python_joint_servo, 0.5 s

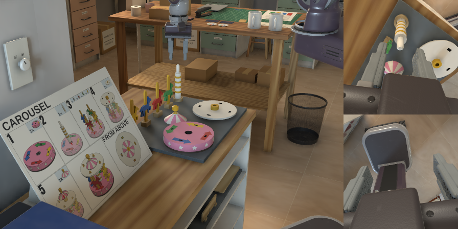R joints -6 15 30 127 0 8 6, 311 -160 988, 0 0 -100, 0 -100 0, 94. L joints 22 56 11 70 -1 42 -54, 526 382 949, 0 1 -100, -53 -85 -1, 42. Torso joints 809. Base. Camera -824 1118 1422, 80 -42 -42, -47 -88 -1
right.servo_j([-0.111, 0.264, 0.516, 2.218, -0.001, 0.144, 0.112])
right.gripper.move(0.094)
left.servo_j([0.390, 0.982, 0.198, 1.216, -0.010, 0.738, -0.941])
left.gripper.move(0.042)
torso.move(0.809)
base.move(0.000, 0.000, 0.000)

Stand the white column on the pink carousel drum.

left.servo_j([0.393, 1.082, 0.214, 1.157, -0.011, 0.681, -0.943])
